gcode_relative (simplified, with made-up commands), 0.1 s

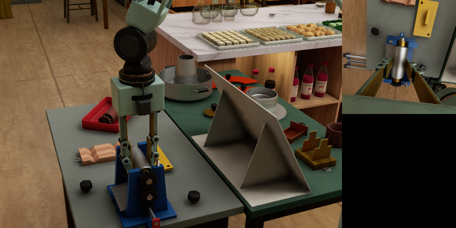R 545 -397 138, 0 0 -100, -100 -1 0, 46. Base. Camera 811 558 756, -31 -85 -43, -94 34 1

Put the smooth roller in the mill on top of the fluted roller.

G91 G1 X0.1 Y0.1 Z-1.1 A0.0 B0.0 C0.0 S60.3
